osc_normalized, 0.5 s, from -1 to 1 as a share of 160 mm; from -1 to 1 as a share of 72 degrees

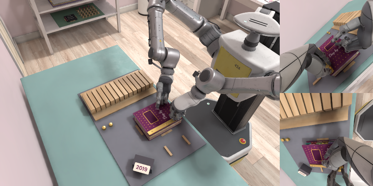R 578 29 84, 62 76 -19, -12 -14 -98, 0, tips 17 39 134, 17 63 135, 7 47 80, -11 43 71. L 526 115 69, -1 1 -100, -100 9 1, 8, tips 16 -35 135, 26 -59 135, 6 -59 135, -11 -47 60. Base. Camera 935 540 853, -30 -59 -75, -89 45 1

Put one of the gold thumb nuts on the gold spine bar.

[0.000, 0.000, 0.000, 0.000, 0.000, 0.000, 0.96, 0.000, 0.000, 0.000, 0.000, 0.000, 0.000, 0.000, 0.000, 0.000, 0.000, 0.000, 0.000, -0.010, -0.011, -0.001, -0.005, -0.001, -0.617, 1.00, 0.000, 0.000, 0.000, 0.000, 0.000, 0.000, 0.004, -0.002, 0.004, 0.000, 0.000, 0.000, 0.000, 0.000, 0.000]
